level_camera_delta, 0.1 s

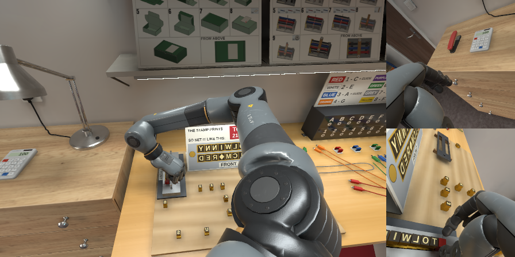R -69 555 413, 0 100 0, 94 0 -34, 5, tips 16 31 123, 25 60 125, 6 45 64, -14 43 57. L -534 310 79, 0 100 0, 78 0 -63, 96, tips 17 13 122, 29 -106 123, 6 -107 125, -18 -107 121. Base. Head -51 38. Camera 1493, 0 61 79, 100 0 0

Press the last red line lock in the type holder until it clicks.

R508494499500500500501t500499500i500502500m500498507r500499505 L500500500 B500500500 E501500
